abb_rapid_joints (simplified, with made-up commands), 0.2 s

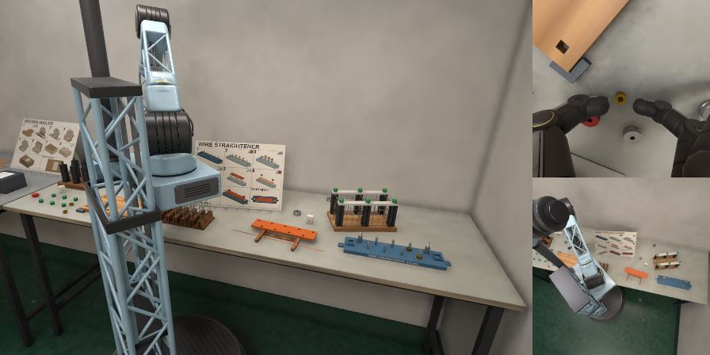R joints -72 44 8 128 -32 10 29, 152 481 21, 0 0 -100, 17 99 0, 30, tips 0 -28 158, 30 124 157, 0 26 160, -30 124 157. Torso joints 576. Base. Camera -267 -939 653, 56 75 -36, 80 -59 2
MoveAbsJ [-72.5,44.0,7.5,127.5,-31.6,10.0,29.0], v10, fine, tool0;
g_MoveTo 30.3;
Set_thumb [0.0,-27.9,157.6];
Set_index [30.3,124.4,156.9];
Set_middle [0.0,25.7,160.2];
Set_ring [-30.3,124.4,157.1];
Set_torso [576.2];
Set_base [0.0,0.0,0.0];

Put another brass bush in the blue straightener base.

MoveAbsJ [-73.1,45.2,6.6,127.2,-31.8,8.9,29.2], v60, fine, tool0;
g_MoveTo 22.0;
Set_thumb [0.0,-24.7,157.6];
Set_index [30.3,124.5,156.8];
Set_middle [0.0,20.7,160.2];
Set_ring [-30.3,124.3,157.0];
Set_base [0.2,0.0,0.0];
